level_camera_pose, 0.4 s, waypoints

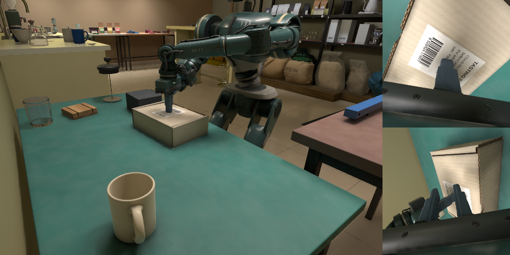R -76 255 975, -59 57 -57, 42 82 39, 26. L -81 310 876, -1 100 -1, -45 -1 -90, 0. Base. Camera 397, 1 40 92, 100 -2 0
R481564494441557443542582539026 L480578469499600499455499410000 B500500500

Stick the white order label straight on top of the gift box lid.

R471558504441557444542582539060 L483577472501600500454500411001
